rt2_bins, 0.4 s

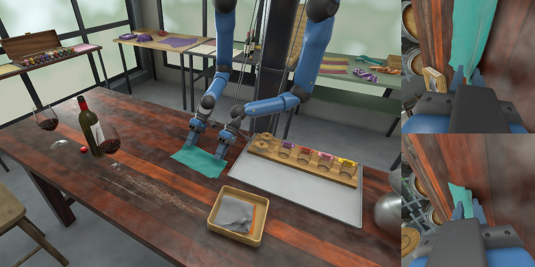R 473 -139 32, 67 -1 -74, -74 0 -67, 24. L 473 30 31, 67 -1 -74, -74 -1 -67, 24. Base. Camera 1130 426 724, -64 -49 -59, -60 80 -1

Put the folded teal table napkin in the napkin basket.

0 117 128 133 128 128 128 191 117 128 134 128 128 128 190 128 128 128
